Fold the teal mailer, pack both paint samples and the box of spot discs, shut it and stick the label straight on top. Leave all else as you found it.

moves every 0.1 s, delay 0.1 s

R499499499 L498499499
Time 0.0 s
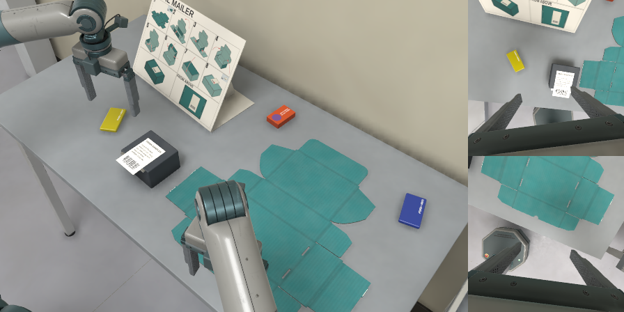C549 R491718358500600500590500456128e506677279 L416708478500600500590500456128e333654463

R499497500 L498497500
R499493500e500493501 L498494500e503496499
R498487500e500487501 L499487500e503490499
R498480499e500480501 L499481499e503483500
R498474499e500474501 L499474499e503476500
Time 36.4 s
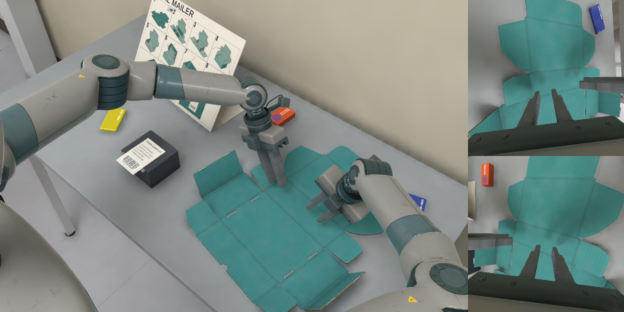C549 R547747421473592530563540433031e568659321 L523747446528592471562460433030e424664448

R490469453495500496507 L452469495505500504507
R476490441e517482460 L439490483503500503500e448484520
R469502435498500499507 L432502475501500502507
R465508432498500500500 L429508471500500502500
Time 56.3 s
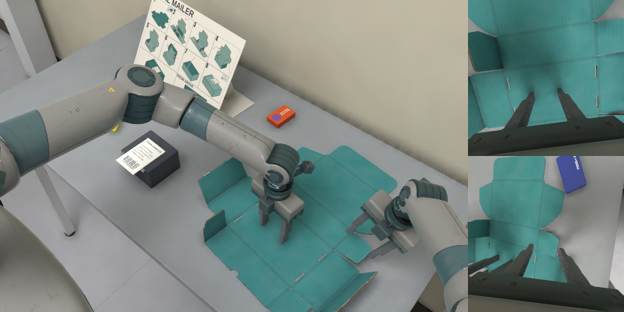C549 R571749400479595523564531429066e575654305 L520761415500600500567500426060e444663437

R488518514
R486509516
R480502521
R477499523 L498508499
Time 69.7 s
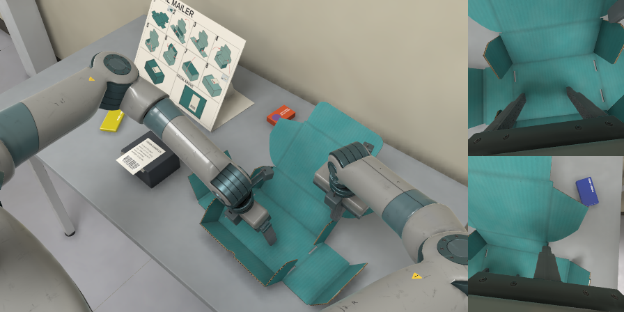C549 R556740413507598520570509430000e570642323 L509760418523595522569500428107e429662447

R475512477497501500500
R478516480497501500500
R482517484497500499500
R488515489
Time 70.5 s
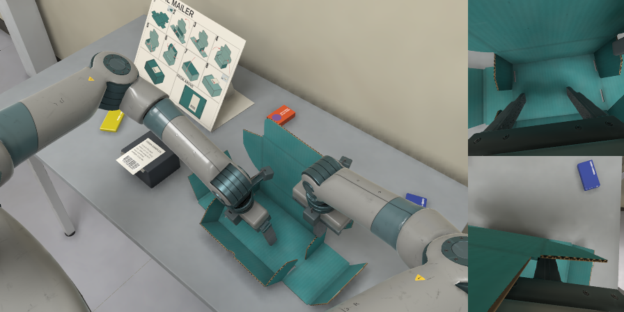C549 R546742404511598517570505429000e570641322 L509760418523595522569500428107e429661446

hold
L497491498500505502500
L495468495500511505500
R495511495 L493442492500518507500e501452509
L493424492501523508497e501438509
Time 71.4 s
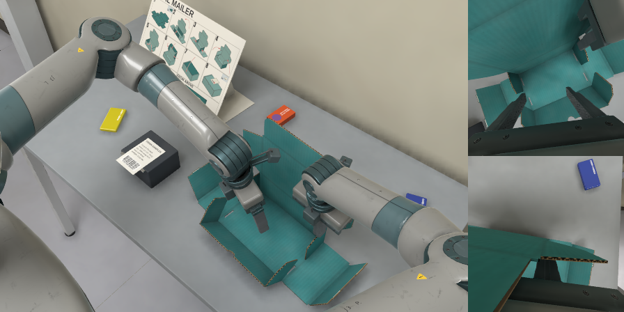C549 R546742403510598517570505429000e570641322 L505737416519597517540508409105e427641450

L477490517505543508500
L478493517506543508497
L478493517506543508500e480481507
L478494517506543508500e483482505
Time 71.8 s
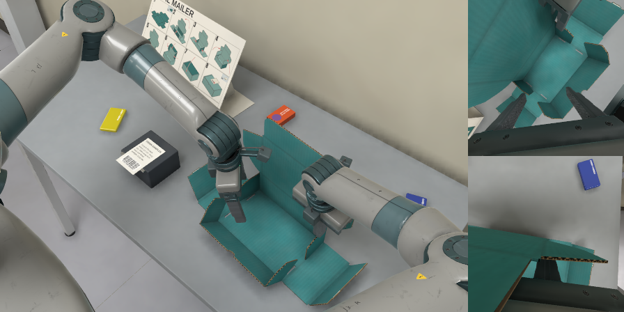C549 R546742403510598517570505429000e570641321 L498732421517598513493515401101e420633453

L478494517506543508500e482481505
L478497515505542508500e484486504
L477510509504534506500e487496504
L479524501503525505500e494510503
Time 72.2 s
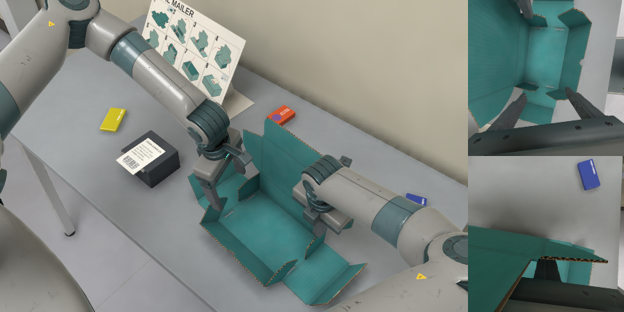C549 R546742403510598517570505429000e570641321 L491730427514598512446518418102e414627455

L487530501e499517502
L500526505500506503500
L512515513498502503500
L520506518496500505491
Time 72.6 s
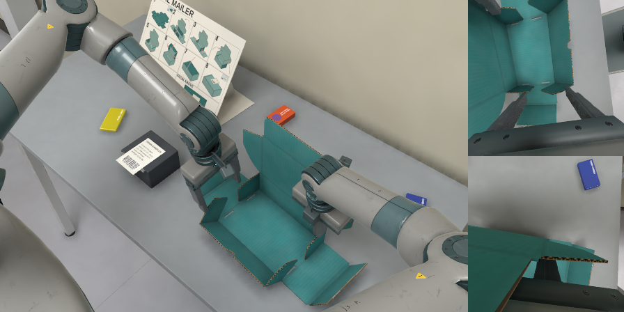C549 R546742403510598517570505429000e570641322 L487738428512599511429517432102e413630455

L523506521494500506500
L523511521493500507465
L519517517494500506500
L516517512495500505493
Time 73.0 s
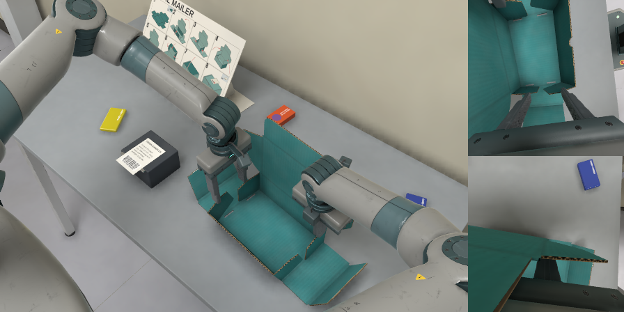C549 R546742403510598517570505429000e570641322 L493740434505600505427507432066e418633454

L513516503
R495509495 L511513496
R494497490499500503500 L507511493500499500500e512506495
R494484483499500506500
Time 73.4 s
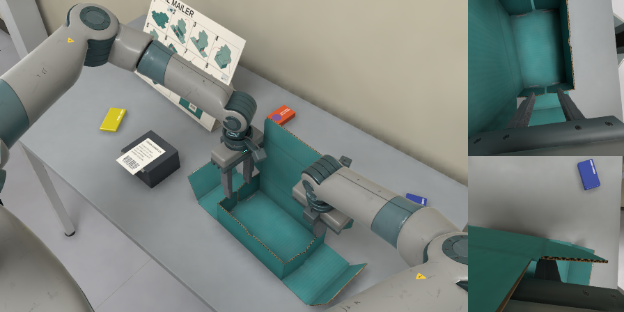C549 R546742403510598517570505429000e570641322 L497743437499600500427500431058e423637452

R501475473501500510500e515487465
R512472462501500513500 L502510496
R521482450502500515500
R528495444502500517500
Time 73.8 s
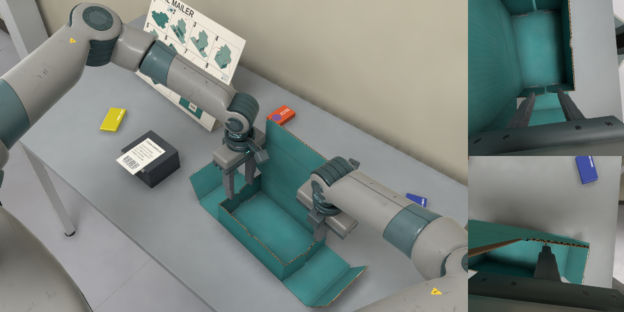C549 R545736396502599516569510429000e574637312 L498743436500600500427500431058e425636451

R532506442503499515500
R534514443502499513500e509515432
R534519449502500508500e505512443
R530521456501500505500
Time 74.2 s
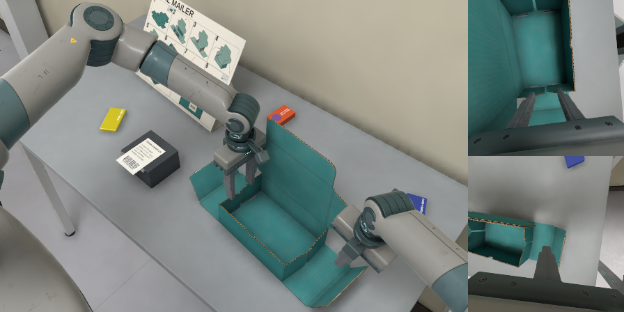C549 R556737378485597519567524430000e580641287 L499743436500600501427500431058e425636451

R521516471
R511509485
hold
hold
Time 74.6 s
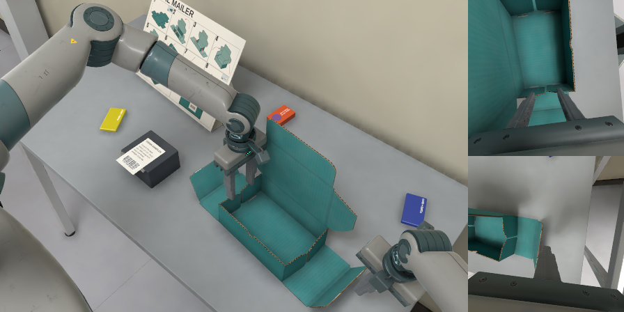C549 R564742367481596520566528430000e581643275 L499743436500600501427500431058e425636451

hold
R492518500499501499500
R485536501498501497500
R477547504495501496500
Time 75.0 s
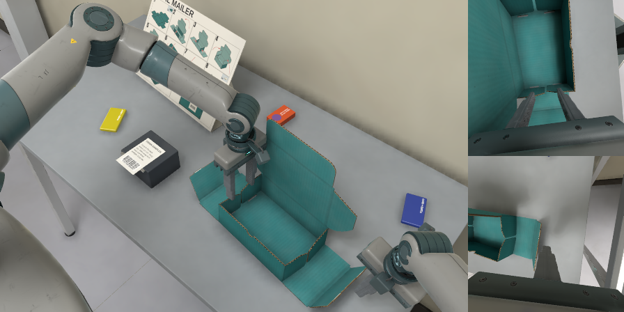C549 R564743366481596520566527430000e581644275 L499743436500600500427500431058e425636451

R474543510494501494500
R475532515493501494500e495512546
R477522516494500494500
R479516516495500496500
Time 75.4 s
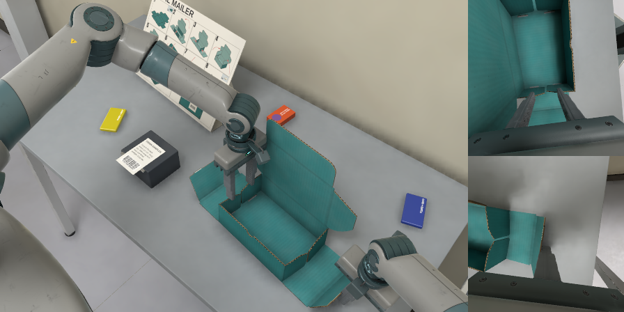C549 R557756368487598515566519428000e580650285 L499743436500600500427500431058e425636451

R484506516
R489494512501500500500
R492486508504500504500
R492480509509500507500
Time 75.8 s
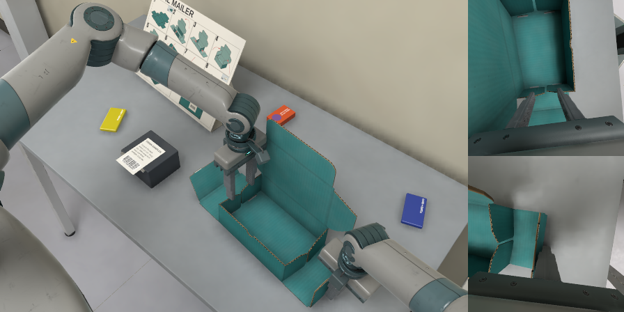C549 R551760373491599510567514427000e578651295 L499743436500600500427500431058e425636451

R492477509511500509500
R491477510513500511500
R490477512515499513510
R488480513517499513509
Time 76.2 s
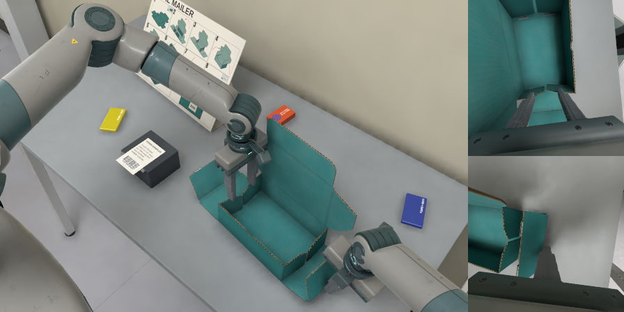C549 R550754374483597519565526428000e580650288 L499743435500600500427500431060e425636451

R487482515519499512517e500510470
R486484517520499510500e499512473
R483485519521499508521e498514477
R481488521519499506500e498514483
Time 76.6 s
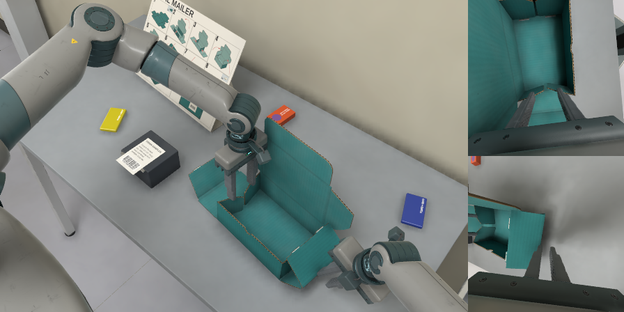C549 R547748378470588536561547436019e580652278 L499743436500600500427500431058e425636451

R479491522517499503500
R479492522514499500500
R478492522510499496504
R478494522506499492500
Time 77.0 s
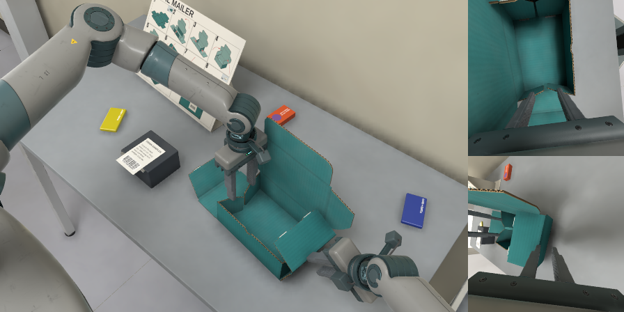C549 R541744384466578553558562447029e580656273 L499743436500600500427500431058e425636451

R477494522503500489512
R478497522497501486500
R479499522493503486521
R483501520494503489500
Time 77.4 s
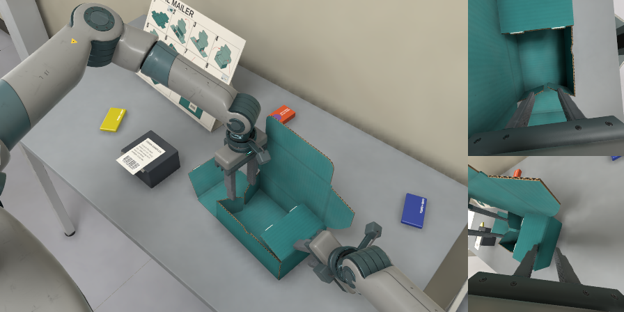C549 R535742390474579556565557449043e579657279 L499743436500600501427500431060e425636451

hold
hold
hold
hold
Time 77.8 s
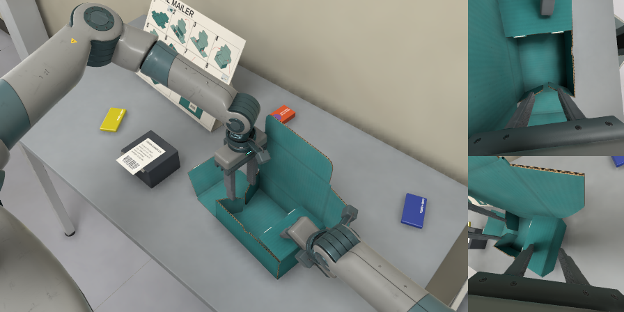C549 R531742395483584552568548445064e578658288 L499743436500600500427500431060e425636451

hold
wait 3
R501500500
hold
hold
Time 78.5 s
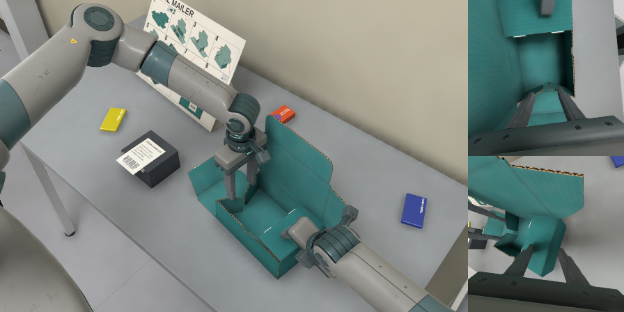C549 R531742395483583552568548445065e578658288 L499743436500600500427500431060e425636451

hold
hold
R495504504494503496500e497498523
R492508506489506491494e494497541
R491511507485508487500
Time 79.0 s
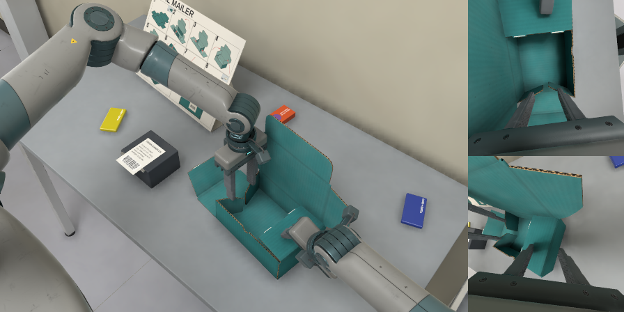C549 R531743395484584551568547444064e578658288 L499743436500600500427500431060e425636451

R493513505483508485490
R497514502482507485500
R501516499482506484488
R503517497482506485500
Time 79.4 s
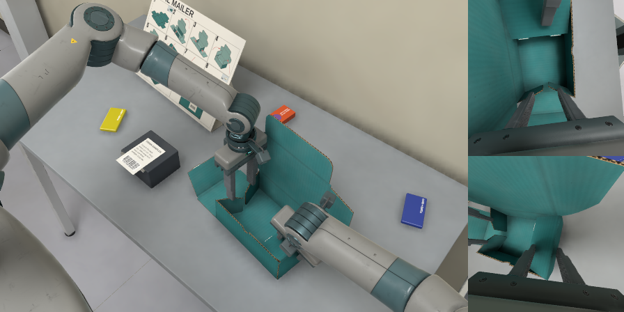C549 R529746396501593537569526432054e575657306 L499743436500600500427500431060e425636451

R504519495482506485494
R504519495484506486500
R505519494486505488495e479505540 L498507498
R505517493490504491500e484503529 L499491495499496499500
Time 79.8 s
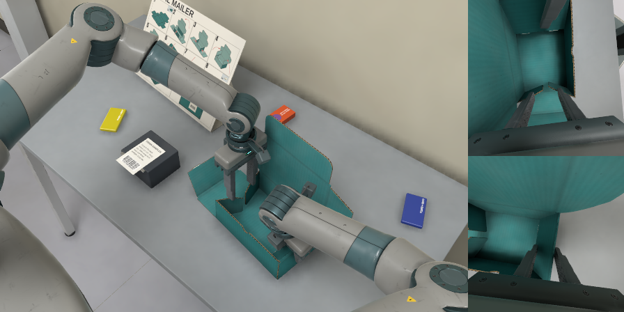C549 R530752395518597518566502425043e568657322 L499743436500600500428500431060e425636451

R506514493493502494490e491504515 L500474491498490497493
R505510492499500499500e499504500 L502464484495480494500
R504508493503499502480e506507486 L504462478494470492485
R503506494504499503500e507505485 L506470472491463491500
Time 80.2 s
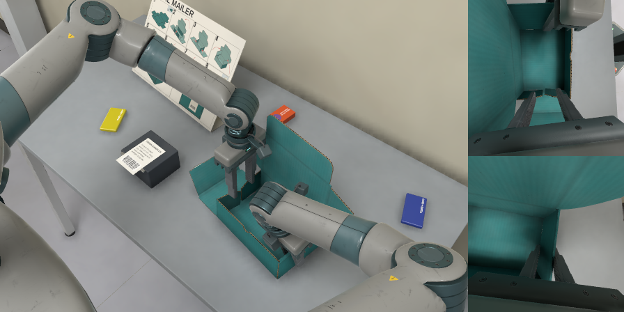C549 R532756394526596509564490423030e565658328 L500738434503600498434500425053e423633452

L511476470490461491485
L522483469487460493500
L533489468484461495492
L545497466481462497500
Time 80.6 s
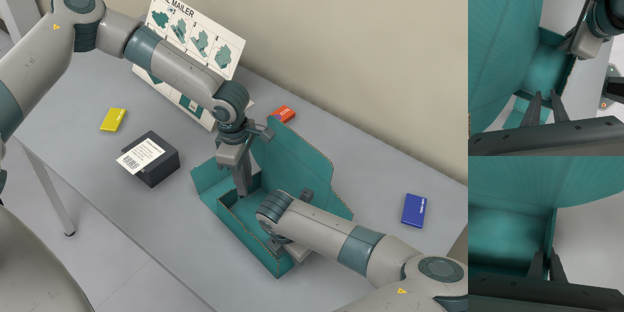C549 R532757393522596514564496424013e567659323 L503729425515599492471497404023e418629454

L552500465479463498495e530524489
L556503465478463499500e532525487
L557503465478463499500e532524485
L558503465478463499500e531526484
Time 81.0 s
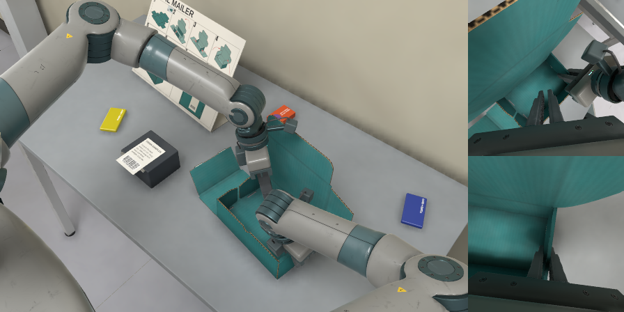C549 R532757393523596514564496424013e567658324 L519728414524595479512475404011e426635451

L556505466479465499489e530526483
L545515473483471499500
L532526480488479499500
L517529489493488499500
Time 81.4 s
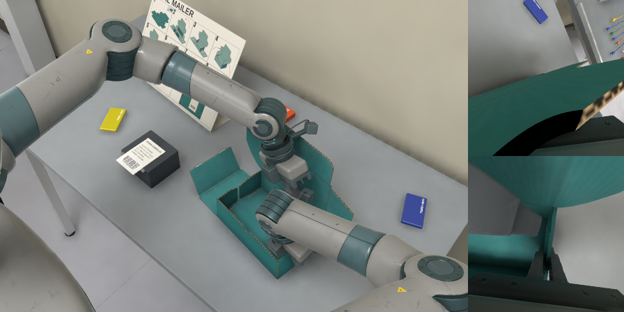C549 R533757393523596514564496424012e567658324 L537730404535588469547455424000e436643446

L507525495
L501519499
L499517499
L499516499
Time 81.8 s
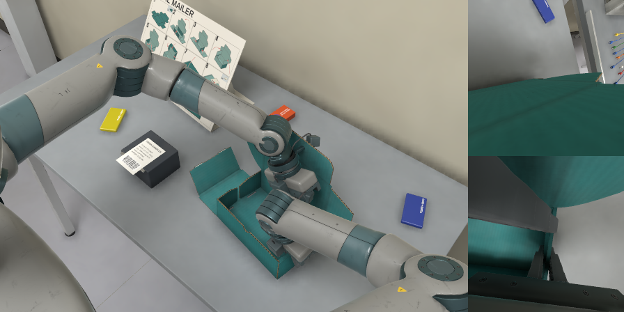C549 R533757393523596513564495424012e567658324 L542739401539586467554450432000e438650444

L499517500
L499522500
L499526500
L499528500e505514494
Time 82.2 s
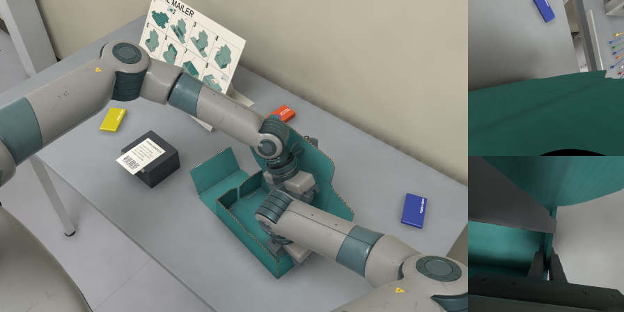C549 R533758393523596513564495423012e567659324 L542741401540585466553449433000e438653443

R499501500499499500496 L499530500
L499531500
L499532499
hold
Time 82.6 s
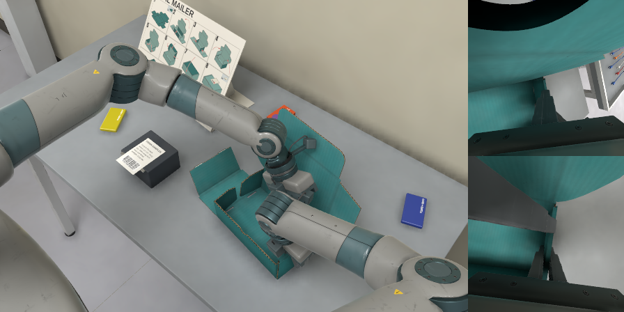C549 R533758393523596514565496424011e567659323 L542741402541584464552447434000e437654444

hold
hold
hold
hold
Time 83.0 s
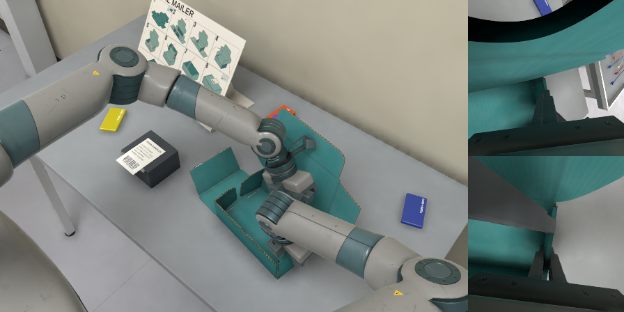C549 R533758393523596514565496424011e567659323 L542741402541584464552446434000e437655444

L499532499
R500501500499500499496 L500533499
hold
L500533499
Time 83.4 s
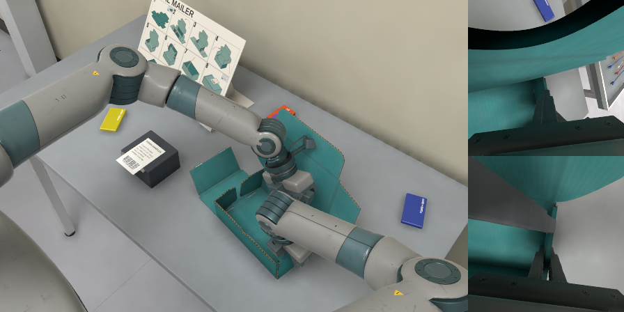C549 R532758393523596514565496424011e567659323 L541741402541584464552446434000e437655444

R500501499
hold
hold
hold
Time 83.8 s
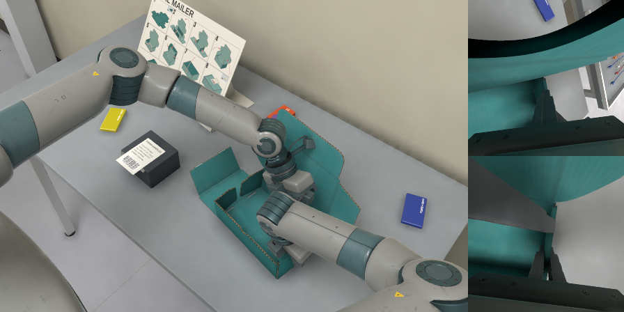C549 R532758393522596514565497424010e567659323 L541741402541584464552446434000e437655443

hold
hold
hold
hold
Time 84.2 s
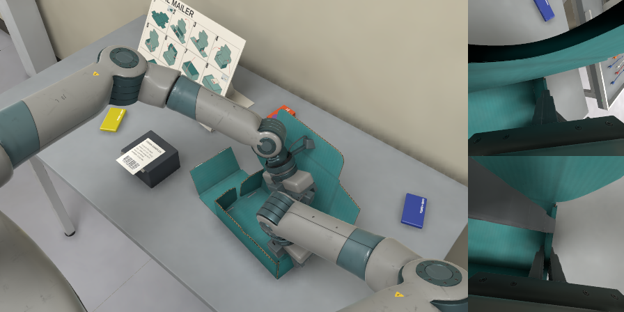C549 R532758393522596515565497424010e567659323 L541741402541584463552446434000e437656443

hold
R500503499
R500505499
R500507499
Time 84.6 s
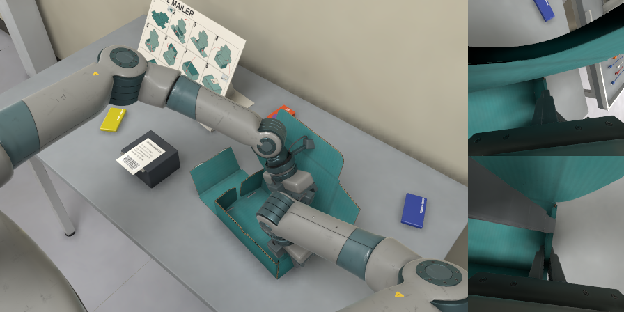C549 R532758393522596515565497424010e567659323 L541741402541584464552446434000e437655443

R500508499
R500510499498500499497
R500511499498500499497
hold
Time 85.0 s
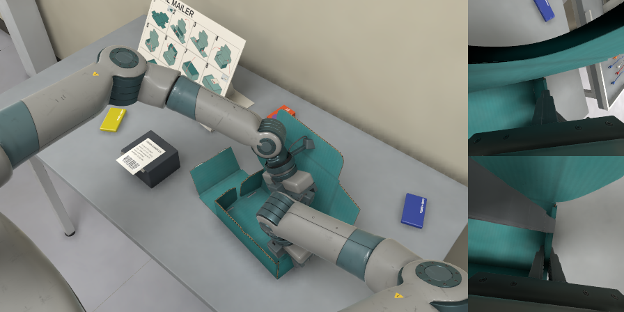C549 R532758393522596515565497424010e567660323 L541741402541584464552446434000e437656443

hold
R500511499
hold
hold
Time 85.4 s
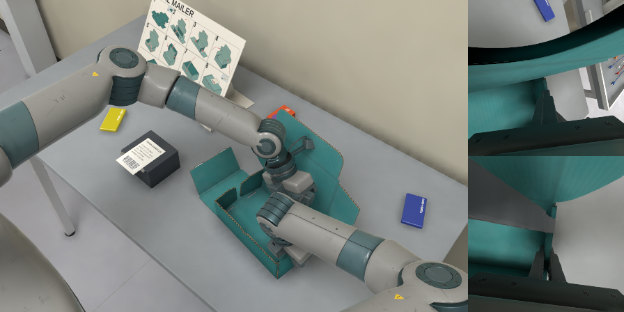C549 R532758393522596515564497424010e567660322 L541741402541584464552446434000e437656443

R500511499
R500511499497500499495
R500513499 L500533498
R500515499
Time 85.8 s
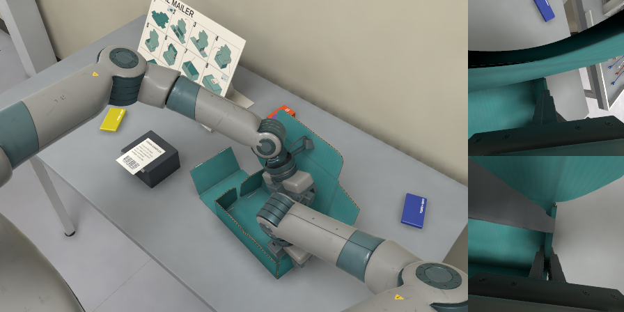C549 R532758393522596516564498423009e567660322 L541741402541584464552446434000e437656443

R500517499 L500534498
R500519499
R500520499
L500535498
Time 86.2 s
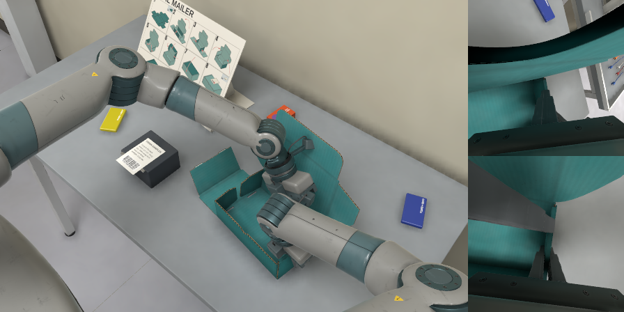C549 R532758393522596516564498423009e567660322 L541741402541584465552446434000e437656443

R500520499
hold
hold
hold
R500512499 L500522498
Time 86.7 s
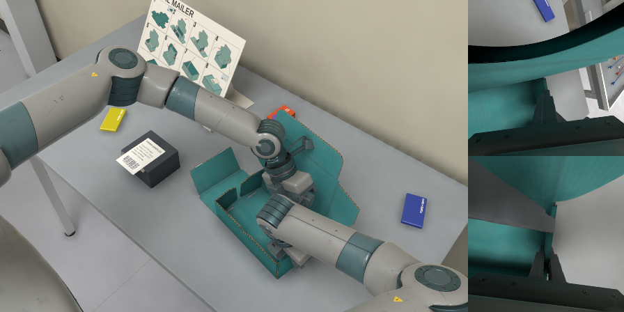C549 R532759393522596516564498423009e567661322 L541741402541584464552446434000e437656443

R499506499496501499504 L500508498504501503500
R499502499 L499495498504502503500
R499498499496502499510 L499484498e506479500
R499497500 L499481498
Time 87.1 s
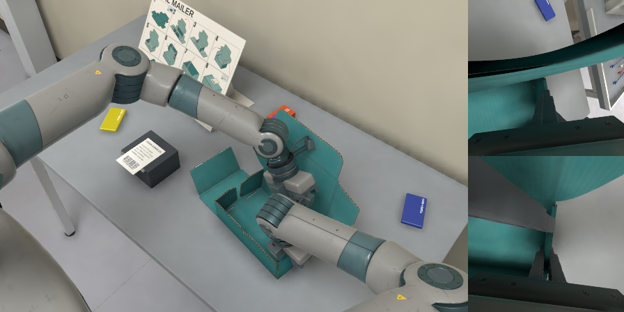C549 R533759393522596515564497423019e567661322 L542741402539585465553448433000e438654444

R497493499 L498482498
R496495498
hold
R499501500500500500492
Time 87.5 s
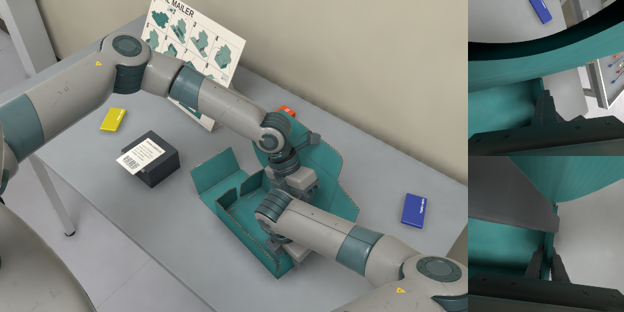C549 R532758393523597512563495422019e567660324 L541736401538586467553450431000e438648444

R500501500
hold
R499501499500500499510
hold
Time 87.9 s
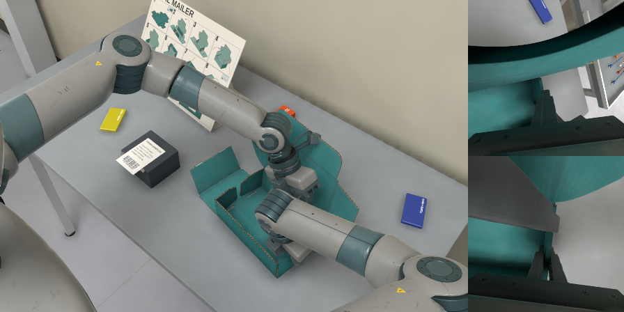C549 R532758393523597513563495422012e567660324 L542736401538586467553450431000e438648444

hold
R499500500500500500500
hold
hold
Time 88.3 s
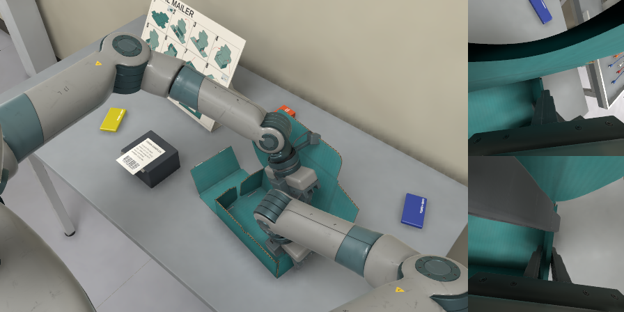C549 R532758393523596512563495422022e566660324 L541736401538586467553450431000e438648444

hold
hold
hold
R499500499
L499501499
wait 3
